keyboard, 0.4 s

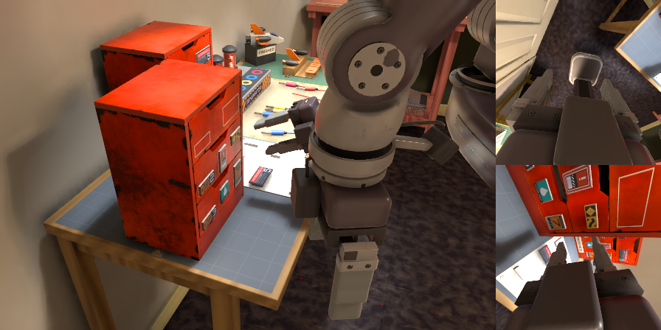R 37 419 724, -86 43 29, -40 -90 18, 50. L 86 320 288, 0 100 0, -6 0 100, 94. Base. Camera 591, 0 56 83, 100 1 0

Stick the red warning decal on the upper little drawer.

R> d12 f29 w29 k6 l15
